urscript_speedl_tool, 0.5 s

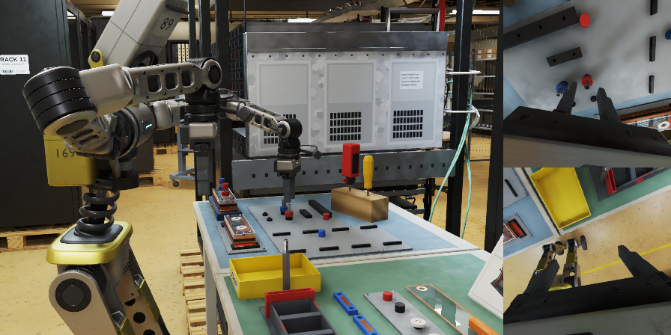R -94 194 944, 0 100 0, 3 0 -100, 110. L 109 352 1468, 0 100 0, -33 0 -95, 38. Base. Camera 424, 0 17 98, 100 2 0

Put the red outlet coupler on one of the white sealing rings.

speedl(in_tool([0.000, 0.000, 0.000, 0.00, 0.00, 0.00]), a=5) # right
rq_move(0) # right
speedl(in_tool([-0.001, 0.000, 0.021, 0.00, 0.01, 0.00]), a=5) # left
rq_move(168) # left
set_base([0.000, 0.000, 0.000])
